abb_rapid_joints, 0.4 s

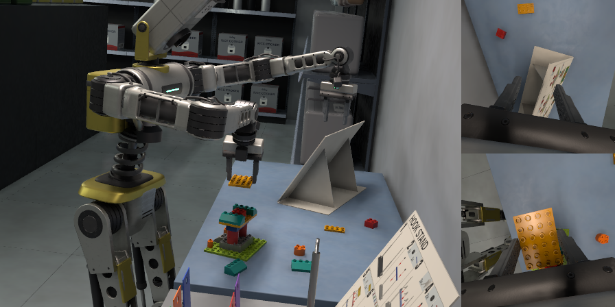R joints 87 11 -94 109 -92 71 -6, 312 79 183, -7 25 -97, 97 24 -1, 63. L joints 101 63 -85 70 -90 106 -87, 475 465 321, 0 0 -100, -100 7 0, 55. Torso joints 467. Base. Camera 941 -1565 675, -37 90 -23, 92 39 7
T_ROB_R: MoveAbsJ [87.0,11.2,-94.3,108.8,-92.4,71.3,-6.5], vmax, fine, tool0;
T_ROB_R: g_MoveTo 62.6;
T_ROB_L: MoveAbsJ [101.3,63.5,-85.3,70.4,-90.2,105.6,-87.0], vmax, fine, tool0;
T_ROB_L: g_MoveTo 55.3;
Set_torso [467.4];
Set_base [0.0,0.0,0.0];

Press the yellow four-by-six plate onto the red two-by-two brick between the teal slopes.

T_ROB_R: MoveAbsJ [87.0,11.1,-94.3,108.6,-92.3,71.4,-6.5], vmax, fine, tool0;
T_ROB_R: g_MoveTo 52.7;
T_ROB_L: MoveAbsJ [101.3,63.5,-85.3,70.3,-90.2,105.5,-87.1], vmax, fine, tool0;
Set_base [-22.7,2.3,-9.4];
